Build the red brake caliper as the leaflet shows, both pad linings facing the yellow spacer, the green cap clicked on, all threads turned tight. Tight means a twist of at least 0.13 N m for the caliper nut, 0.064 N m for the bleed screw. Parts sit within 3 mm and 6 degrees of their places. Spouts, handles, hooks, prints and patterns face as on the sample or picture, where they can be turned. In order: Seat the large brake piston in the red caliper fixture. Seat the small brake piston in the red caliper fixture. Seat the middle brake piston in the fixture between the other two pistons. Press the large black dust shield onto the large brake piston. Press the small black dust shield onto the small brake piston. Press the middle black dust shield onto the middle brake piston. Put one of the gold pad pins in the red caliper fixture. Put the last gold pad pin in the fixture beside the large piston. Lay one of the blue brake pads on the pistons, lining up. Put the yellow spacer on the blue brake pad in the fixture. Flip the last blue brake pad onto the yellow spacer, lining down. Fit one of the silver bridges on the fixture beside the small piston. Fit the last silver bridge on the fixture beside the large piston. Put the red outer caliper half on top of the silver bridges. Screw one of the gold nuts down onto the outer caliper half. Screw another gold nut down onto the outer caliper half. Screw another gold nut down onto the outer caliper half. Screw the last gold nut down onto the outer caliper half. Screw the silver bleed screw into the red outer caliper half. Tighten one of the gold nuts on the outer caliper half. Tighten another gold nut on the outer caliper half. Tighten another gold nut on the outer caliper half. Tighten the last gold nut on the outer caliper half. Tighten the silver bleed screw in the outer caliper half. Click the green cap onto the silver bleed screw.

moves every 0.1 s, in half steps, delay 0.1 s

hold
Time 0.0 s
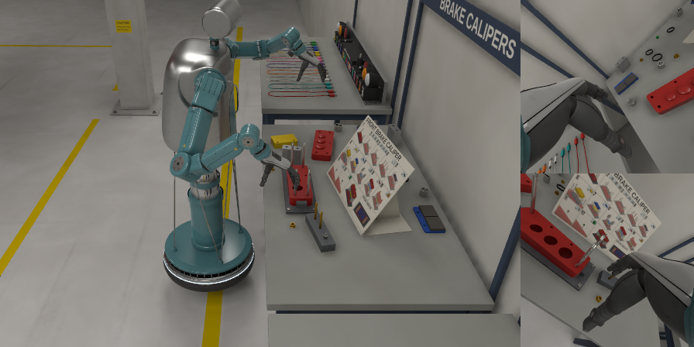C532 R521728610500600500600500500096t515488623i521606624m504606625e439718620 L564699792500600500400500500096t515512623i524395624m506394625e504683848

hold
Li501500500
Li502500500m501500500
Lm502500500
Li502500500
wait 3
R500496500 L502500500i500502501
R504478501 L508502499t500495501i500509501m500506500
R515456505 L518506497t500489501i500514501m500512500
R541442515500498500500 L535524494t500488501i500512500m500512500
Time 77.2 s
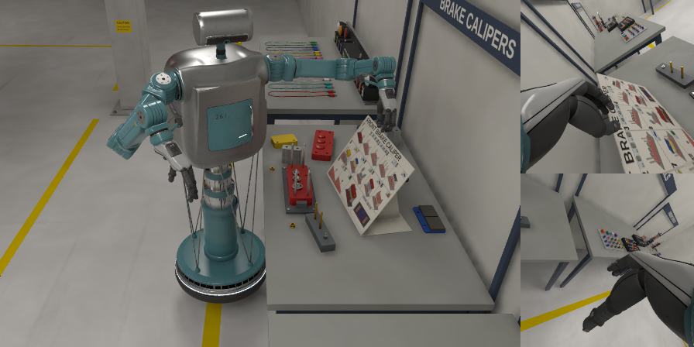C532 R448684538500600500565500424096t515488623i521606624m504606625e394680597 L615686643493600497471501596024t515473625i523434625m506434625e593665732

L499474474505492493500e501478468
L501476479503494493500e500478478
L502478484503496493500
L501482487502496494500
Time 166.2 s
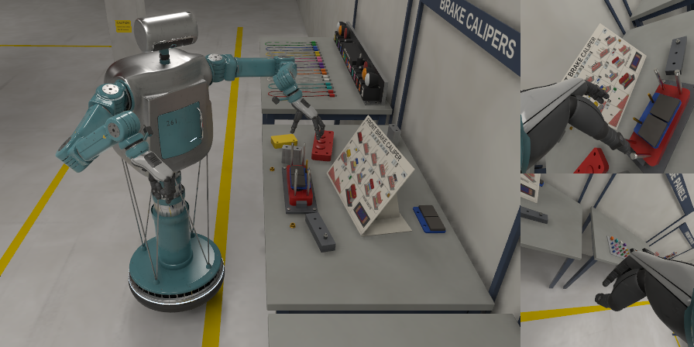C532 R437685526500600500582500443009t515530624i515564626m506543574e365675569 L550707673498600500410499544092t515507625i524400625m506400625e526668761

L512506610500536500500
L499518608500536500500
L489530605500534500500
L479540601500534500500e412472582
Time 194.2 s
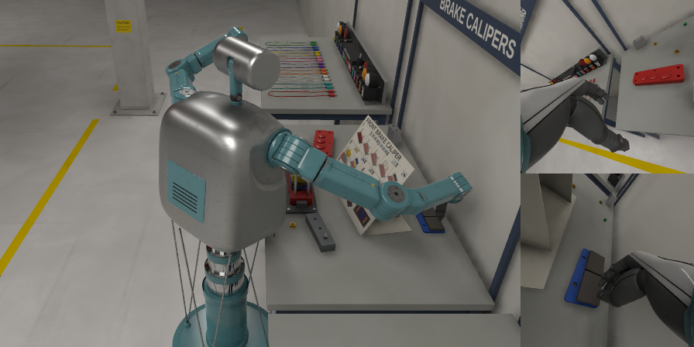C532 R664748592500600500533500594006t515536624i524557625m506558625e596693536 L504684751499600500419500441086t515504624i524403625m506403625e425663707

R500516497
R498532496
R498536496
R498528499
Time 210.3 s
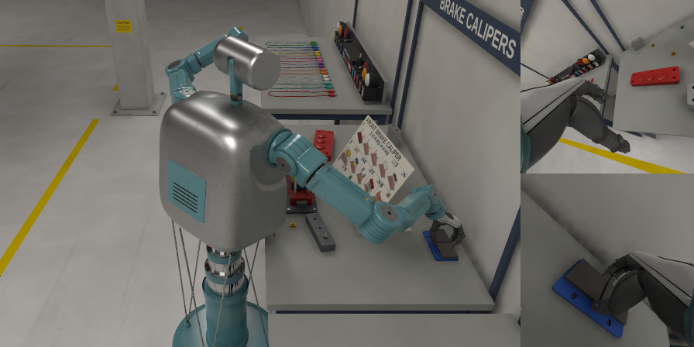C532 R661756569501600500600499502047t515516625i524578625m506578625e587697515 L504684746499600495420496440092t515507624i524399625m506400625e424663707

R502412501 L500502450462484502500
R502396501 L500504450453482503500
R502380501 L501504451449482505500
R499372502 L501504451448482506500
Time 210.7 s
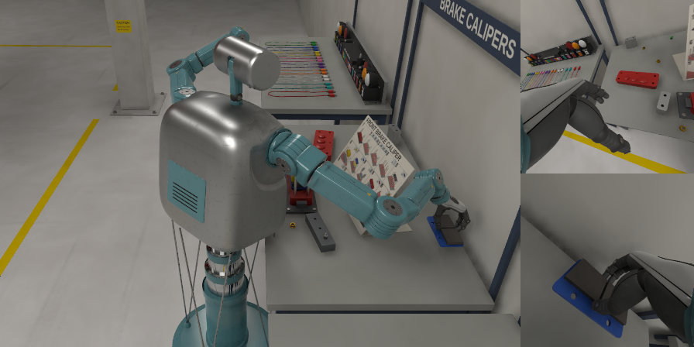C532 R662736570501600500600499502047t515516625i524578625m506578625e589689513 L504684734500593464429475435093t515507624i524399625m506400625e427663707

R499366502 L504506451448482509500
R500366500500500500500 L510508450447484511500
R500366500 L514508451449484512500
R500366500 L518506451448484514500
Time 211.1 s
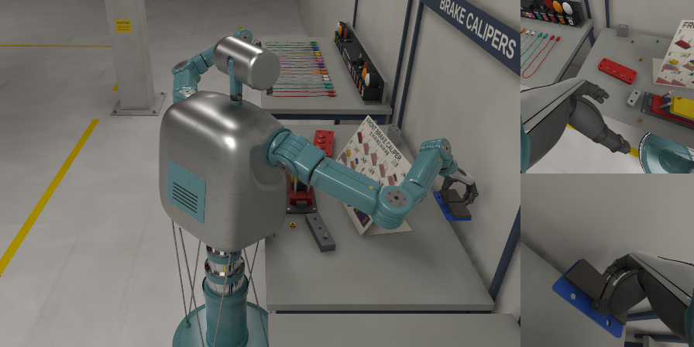C532 R662709570502600500600498501047t515516625i524578625m506578625e592681514 L506685722500574432439446441093t515507624i524399625m506400625e432664708

R499368502 L522506454449486515500
R500368500 L528508456449488515500
R499368502 L534510458448490516500
R496368505 L537510460448492516500e554516500
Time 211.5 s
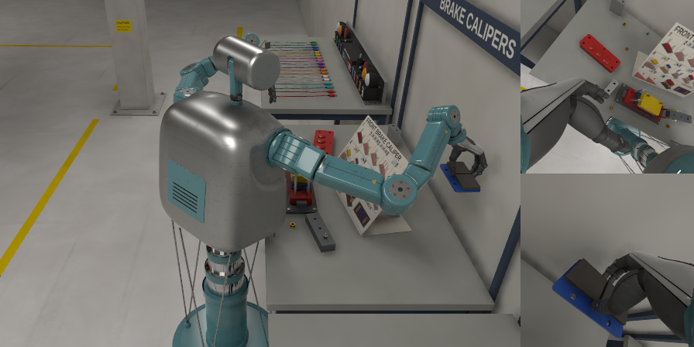C532 R662682570501600500600499501047t515516625i524578625m506578625e598676523 L512685712501544410452421461093t515507624i524399625m506400625e441667709

R488378516501498498500 L540510462450494518500e557514497
R476392529503496500500 L541510465449496519500
R457418548506492499500e509458532 L542510464449496519500
R444444566511486498500e500466503 L543510465451498519500
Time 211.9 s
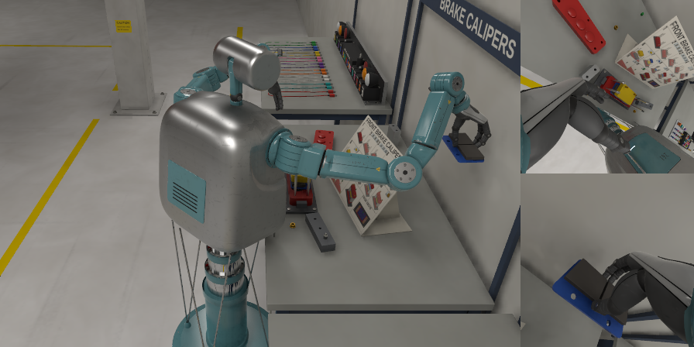C532 R657661576501600502600499505047t515516625i524578625m506578625e602666534 L521686704501507400465407493093t515507624i524399625m506400625e454671708

R429470579518476499500e496476482 L543508465458500516500
R422488589524468498500e493492472 L541506465466500512500
R417498593530462497500e493510475 L535504469480500507500
R413498595532460494500 L528502476490500503500
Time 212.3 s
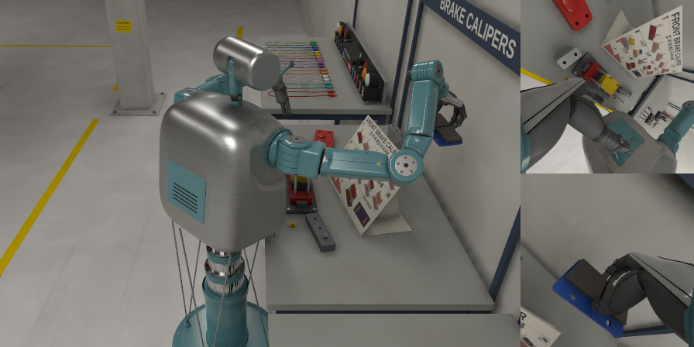C532 R642658594502598517597494525047t515516625i524578625m506578625e601664530 L530686697501483402474405516093t515507624i524399625m506400625e465676704

R414496593533460492500 L517502487
R416498594533458489500
R414498596534458488500 L500498500500500500500
R413498595533460485500
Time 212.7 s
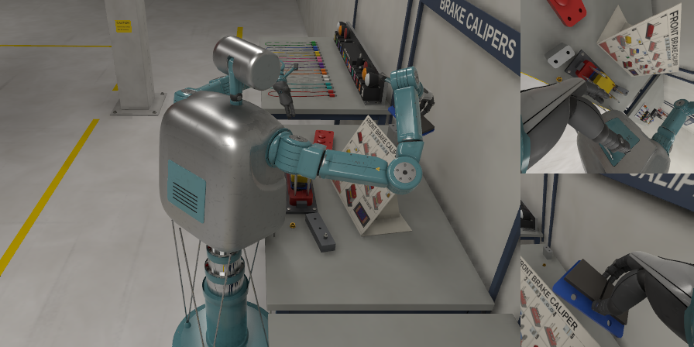C532 R624659615501592539585478549047t514516625i524578625m506578625e601670531 L532686695501481402474405518093t515507624i524399625m506400625e467676704

R412496592535462483500
R410498588534464481500
R405498582534464478500
R399498577534466478500
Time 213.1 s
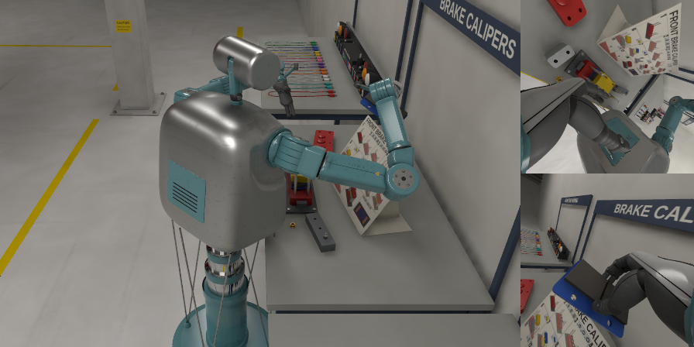C532 R605658634501580559565454561047t514516625i524578625m506578625e601679535 L532686695501481402474405518093t515507624i524399625m506400625e467676704

R393498570533468475500t504531492
R391500564532470474500
R389500560531470471500
R387500559533472469500
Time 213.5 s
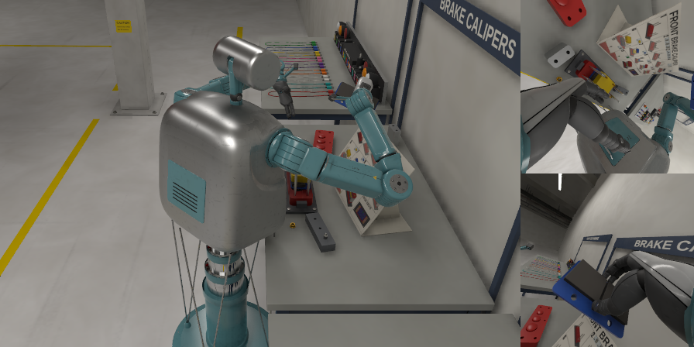C532 R583658649500565576540430559047t515516625i524578625m506578625e599690546 L532686695501481402474405518093t515507624i524399625m506400625e466676704

R387500559534474468500
R389502560532476467500
R389502560533480465500
R389502560533482465500
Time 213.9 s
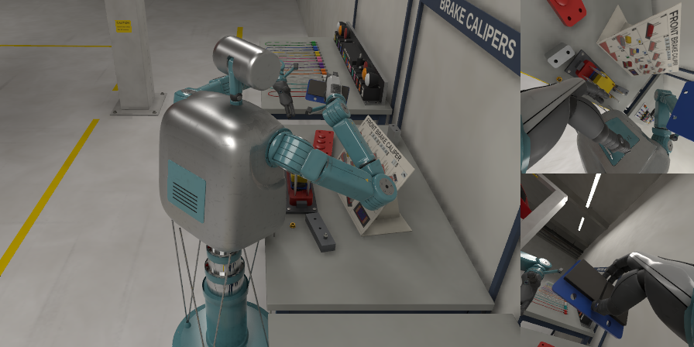C532 R559659662499545589511411545047t515515625i524577625m506577625e591704562 L532686695501481402474405518093t515507624i524399625m506400625e466676704

R390506558532484464500t503531492i498487498m500488497
R396512557532486464500
R412530549525490469500
R431550536519492477500
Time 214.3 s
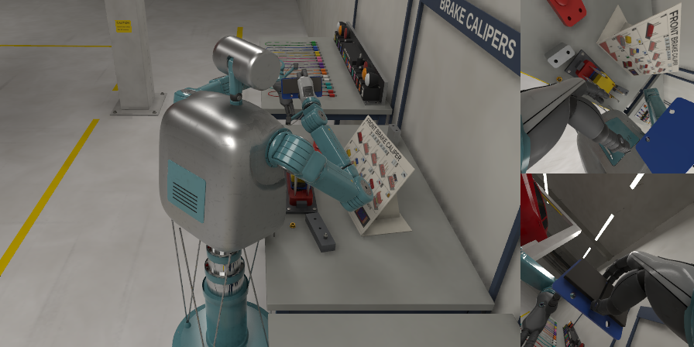C532 R538662675499526597484404525047t517515625i523577625m506577625e577715575 L532686695501481402474405518093t515507624i524399625m506400625e466676704

R456572522515496483500
R476584509511496488500
R489574502506498492500t500531492
R496554499
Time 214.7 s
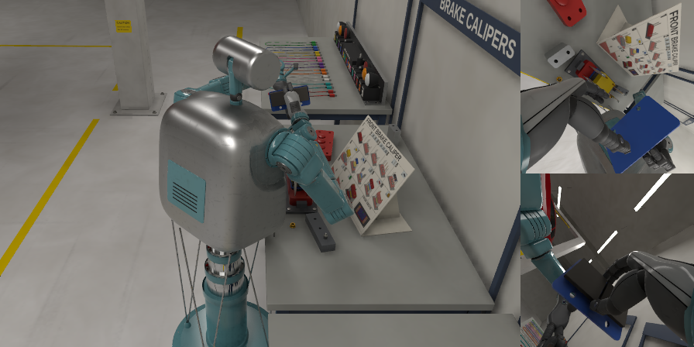C532 R531677678498518598475405517047t517515625i523577625m506577625e565727569 L532686695501481402474405518093t515507624i524399625m506400625e466676704

R500526500501500498500
R501508498
hold
Rt499532491i500488498
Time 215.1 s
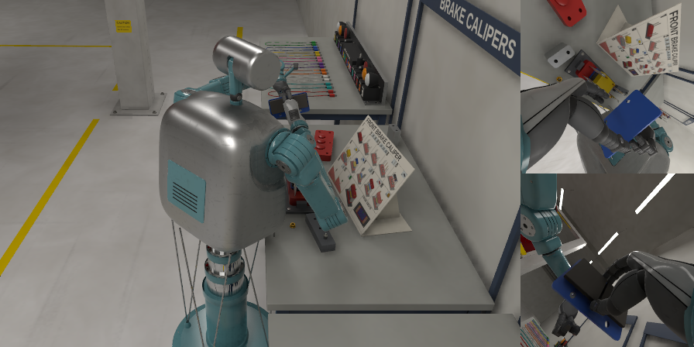C532 R531681678498518598474405517047t517515625i523577625m506576625e562729567 L532686695501481402474405518093t515507624i524399625m506400625e466676704

hold
hold
hold
R500494500 L500500497
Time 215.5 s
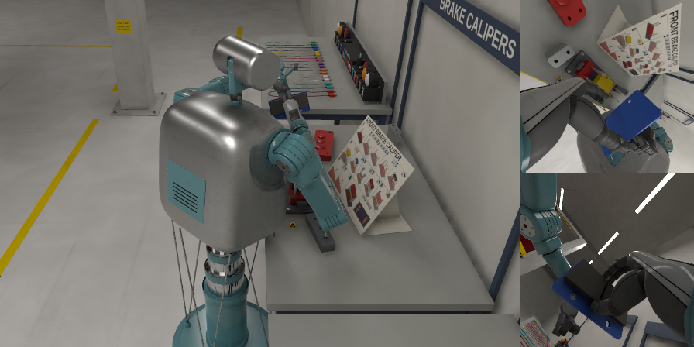C532 R531681678498518598474405517047t515515624i524577625m506577625e562729567 L532686695501481402474405518093t515507624i524399625m506400625e466676704

hold
L498500499
hold
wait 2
L501498486499498502500
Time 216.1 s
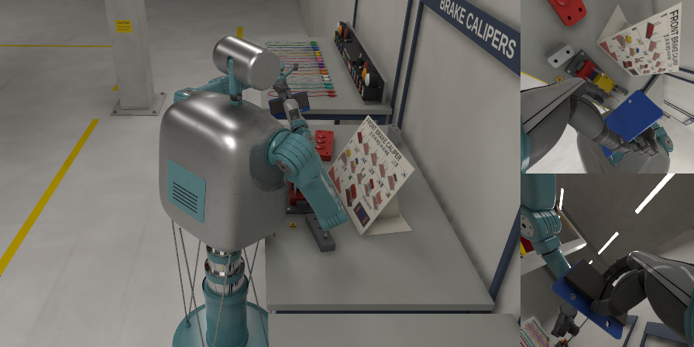C532 R531681678498518598474405517047t515515624i524577625m506577625e562729567 L532686695501481402474405518093t515507624i524399625m506400625e466676704

L500498473499496502500
L498496466499494502500
L498496469497496500500
L500496473497498500500
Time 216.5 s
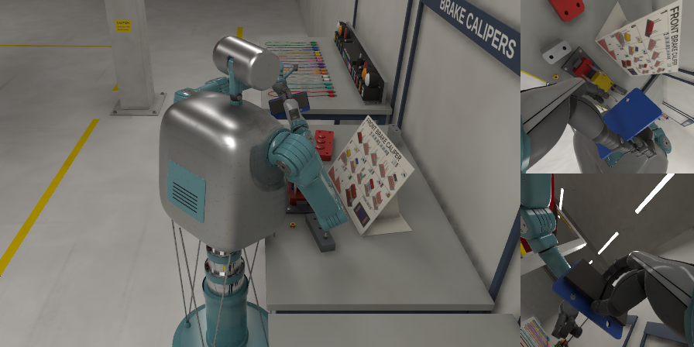C532 R531681678498518598474405517047t515515624i524577625m506577625e562729567 L532686690504480402475405518093t515507624i524399625m506400625e460679705

L501496476
L499494477
L500494480
L501498488
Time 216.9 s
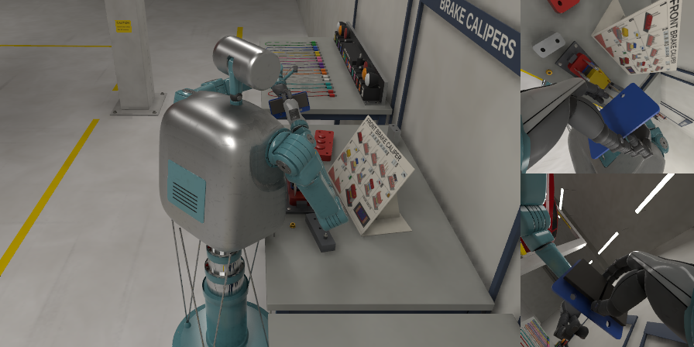C532 R531681678498518598474405517047t515515624i524577625m506577625e562729567 L532685685505479402475405519093t515507624i524399625m506400625e457680705

L501500496
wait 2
L498500499t500494500i500505500m500505500
L500500497
Lt500494500i500505500m500505500
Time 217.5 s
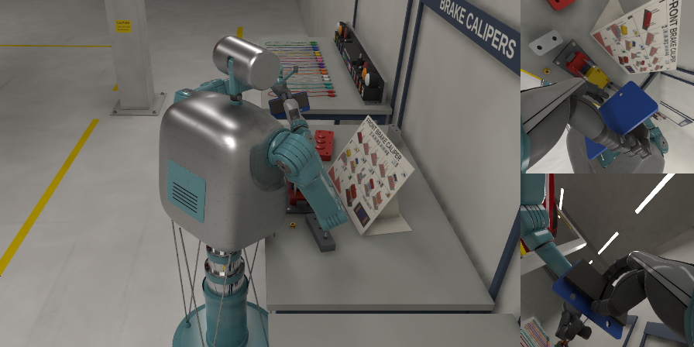C532 R531681678498518598474405517047t515515624i524577625m506577625e562729567 L532685684505479402475405519087t515504624i524402626m506402625e457681705

Lt500495500i500505500m500505500
Lt500494500i500505500m500505500
Lt500499500i500505500m500505500
Li500505500m500505500
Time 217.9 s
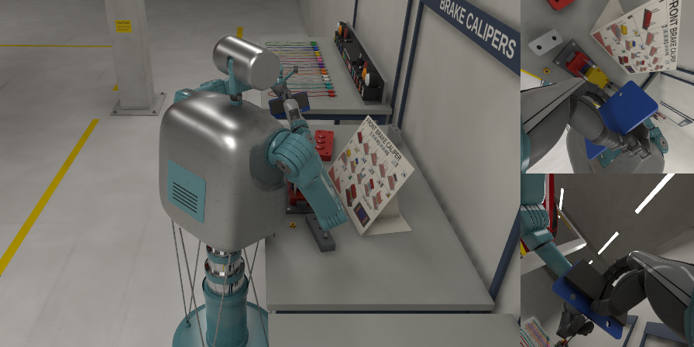C532 R531681678498518598474405517047t515515624i524577625m506577625e562729567 L532685683505479402475405519076t515499624i524408625m506408625e457681705

Li500505500m500505500
Lt500492501i500502500m500502500
Lt501478500i499507500m500507499
Lt501465497i499513500m500513498
Lt502463496i499516500m500515498
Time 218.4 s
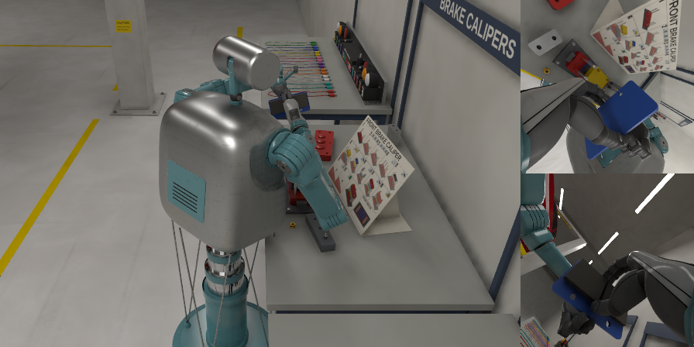C532 R531681678498518598474405517047t515515624i524577625m506577625e562729567 L532685683505479402475405519071t515497624i524411625m506411625e457681705

Lt502463495i499517499m500517497
Li499518499
R498496499
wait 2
R498498499t500516498i499494500m500494499
Rt501500500i500500501m500499500
Rt500499500i500501500m500501500
Rt500500499i500503500m500503500
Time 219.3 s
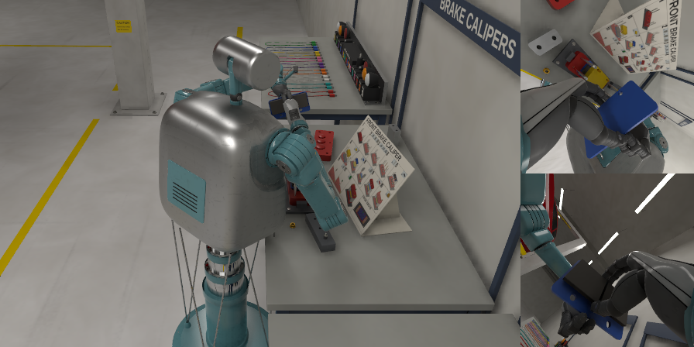C532 R531681678498518598474405517048t515513624i524576625m506576625e562729567 L532685683505479402475405519071t515497624i524411625m507411625e457681705

Rt500501499i500504499m500504500
Rt500501500i500504500m500505501
Rt500498500i500508500m500509500
Rt500499500i500508500m500509500
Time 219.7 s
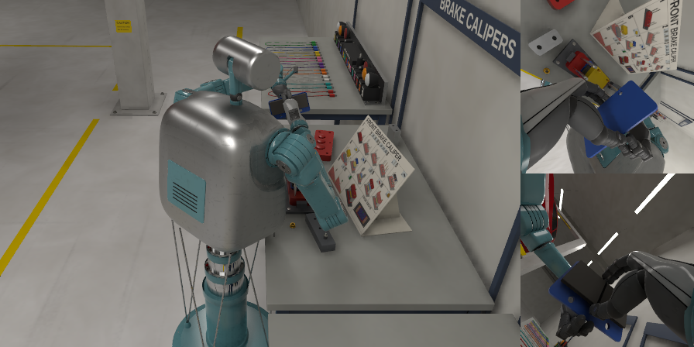C532 R531681678498518598474405516055t515509624i524579625m506578625e562729567 L532685684505479402475405519071t515496624i524410625m507410625e457681705

Rt500501501i500505500m500505500 Lt504466496m499519498
Rt500503501i500499500m501500500
R500500493m500498500
R501498481t500504500
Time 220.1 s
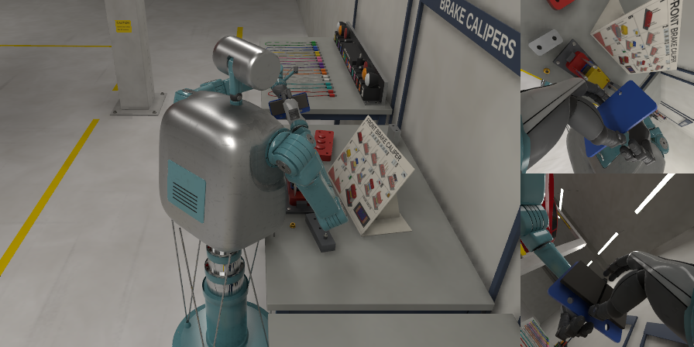C532 R531681678498518598474405517063t515507625i524585625m507585625e562729567 L532685684505479402475405519071t515495624i524410625m506409625e457681705

R501494468
R500492460
R501494458t499500500
R500494463t500499500e516498472
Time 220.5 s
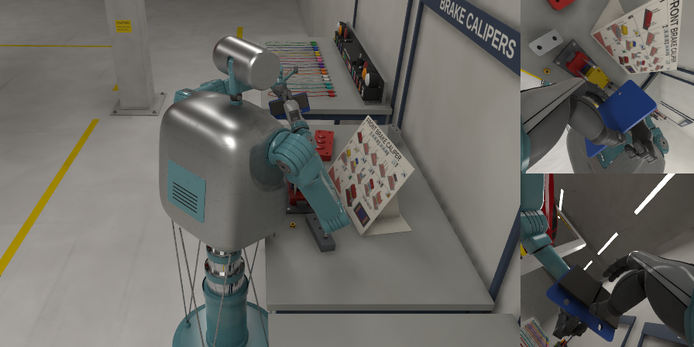C532 R531680672498518598474405517058t515511625i524584625m506584625e564729563 L532685684505479402475405519071t515495625i524409625m506409625e457681705

R510496470
R529500477499500502500
R555502473494500505500
R575502466486502509500
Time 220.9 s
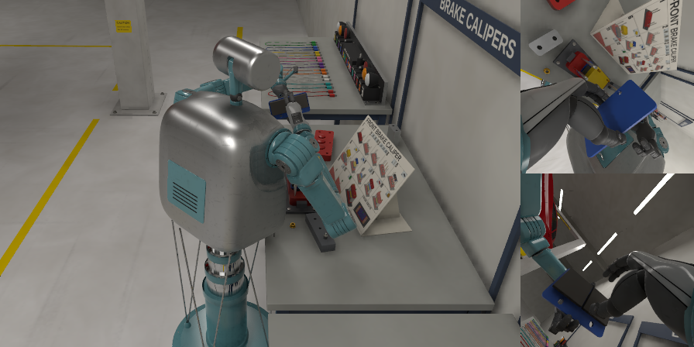C532 R535679665498519598475405518059t515510625i524584625m506584625e570727554 L532685684505479402475405519071t515495625i524409625m506409625e457681705

R588500458475504514500 L502496494
R595498456467506518500 L504496488
R598498455460508520500 L506496482504498498500
R598498458459510522500 L508496476509498494500
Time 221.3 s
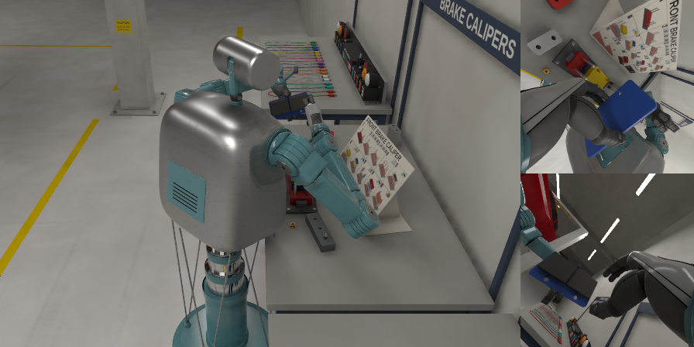C532 R552680657498534594484407533059t515510625i524584625m506584625e583716544 L532685683505479402475405519071t515495625i524409625m506409625e457681705

R598500458457514521500 L511496471516498489500
R598500458457516521500 L512494467522498484500
R598500458457516521500 L512494467530498480500e485484507
R600500459459518519500 L512496467536500474500e482480507
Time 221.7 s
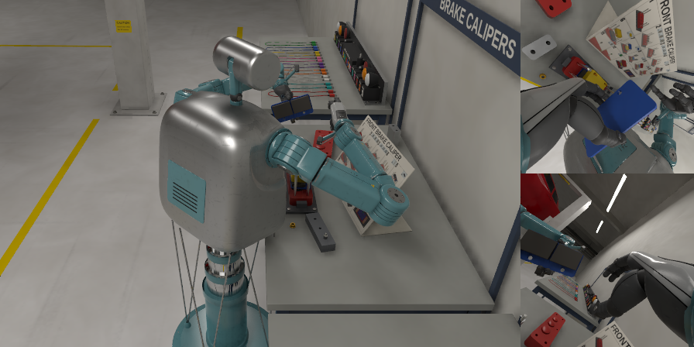C532 R572681648499561580502420561059t515510625i524584625m506584625e596690529 L535685677505490401468406508071t515495625i524409625m506409625e455681706

R600500459458520516500 L513500465537502473500
R598500458458520516500 L513502465537502473500
R597500460457522515500 L512504467539504474500
R595502458458522514500 L513508469540506472500i498521499m500520497
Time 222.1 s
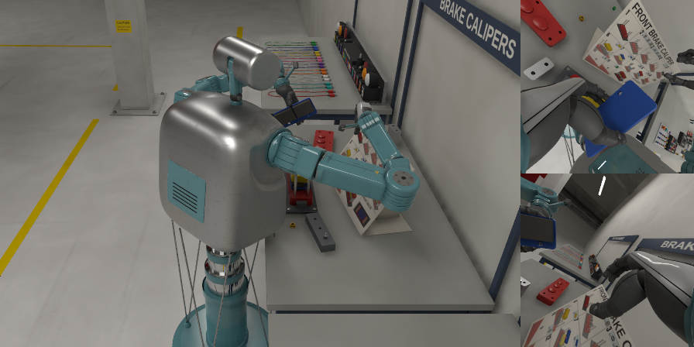C532 R596682637499583555523447581059t515510625i524584625m506584625e598671521 L538687669505519402449416481071t515495625i524409625m506409625e452677707

R594502460457522511500 L511514471539510474500
R596502461458524509500 L510518473538512476500
R596502461458526506500 L508520476538512476500
R597504460458526504500e516478546 L507522478538514476500
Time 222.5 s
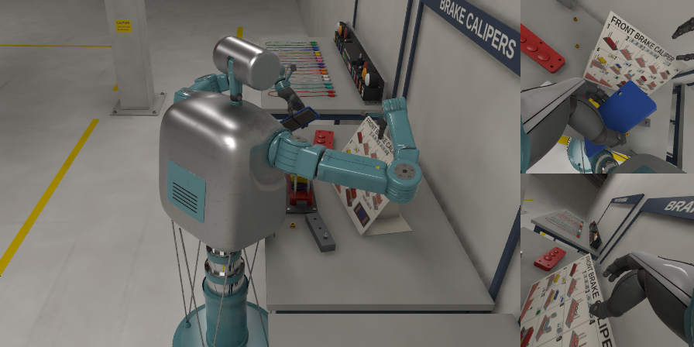C532 R614683629499595531539472588059t515510625i524584625m506584625e599669525 L540691664504543410434433465071t514495625i523409625m506409625e452676707

R596504461462522502500e512480541 L507524480537516477500
R593504462470518500500e510482540 L506526482538518478500
R583506465478514499500 L505526484540520480500
R566504471 L503528485539520481500
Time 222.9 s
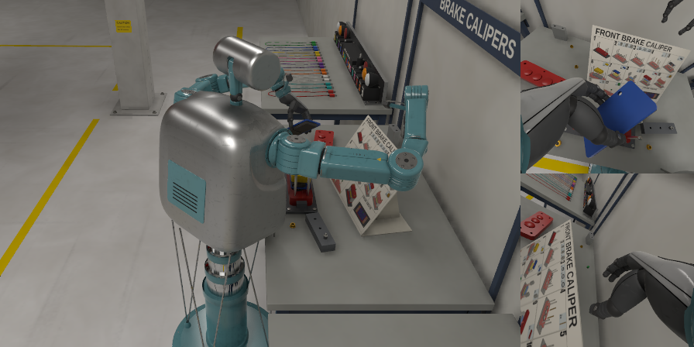C532 R636684619499600503554498584059t515510625i524584625m506584625e602664535 L542698660504569427419460458071t514495625i523410625m506409625e453676707

R541502481497504498500 L505528486537522483500
R519500491 L502530487538524486500e511494498
R505500496 L502528487537524487500
L502528487537524487500
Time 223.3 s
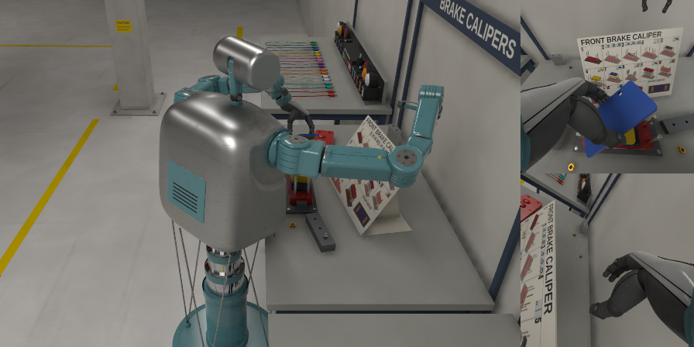C532 R644684615499600500556500583059t515510625i524584625m506584625e602664535 L542706657502586449409481464071t514496625i523410625m506410625e455676707

L502530487537526490500
L502532487539528491500
L504532488539528494500
L503532485538528496500
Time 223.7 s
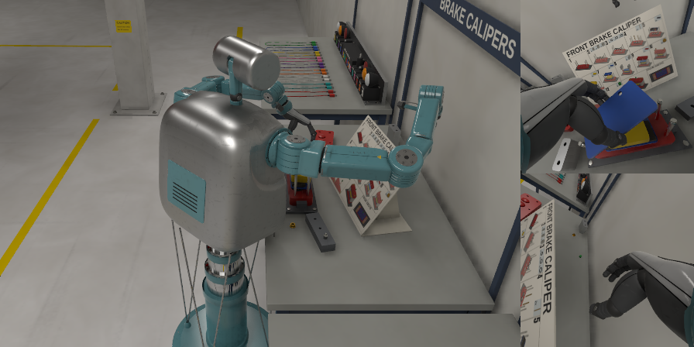C532 R644684615500600500556500583059t515510625i524584625m506584625e602664535 L543714655502597474402496480071t515496625i523410625m506410625e460677705

L503536485534526498500
L503544485530524500500
L503544490522516501500i499519499m500518497
L502538494510508500500
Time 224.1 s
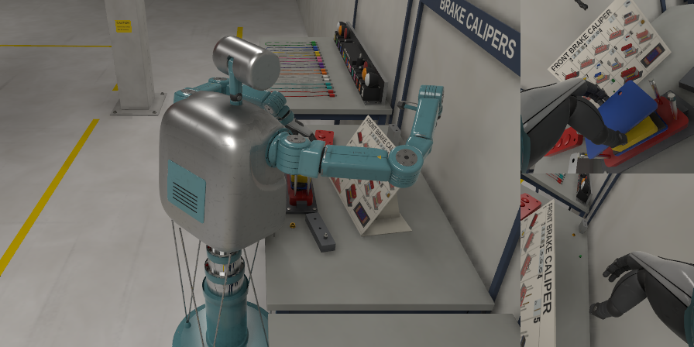C532 R644684615500600500556500583059t515510625i524584625m506584625e602664535 L544722654500600495400500496071t516496625i523410625m506411625e464678704

L500526497
hold
hold
hold
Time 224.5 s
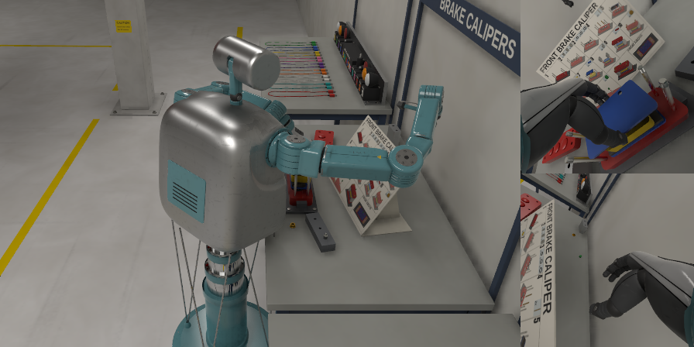C532 R644684615500600500556500583059t515510625i524584625m506584625e602664535 L544728653500600500400500499071t517496625i523410625m506411625e465682703

hold
hold
hold
L500494500t500465495
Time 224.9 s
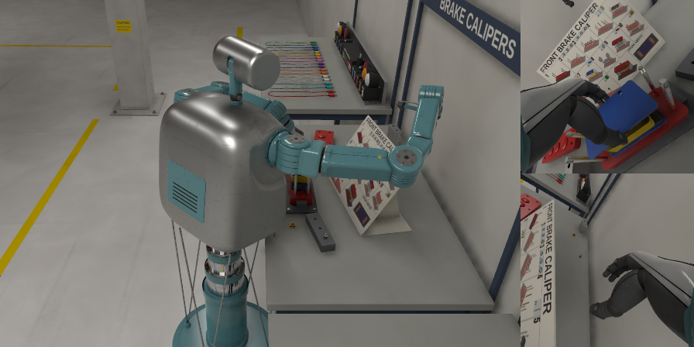C532 R644684615500600500556500583059t515510625i524584625m506584625e602664535 L544728653500600500400500499071t517496625i523410625m506411625e465682703

L502492501
hold
L500494500
L498494499
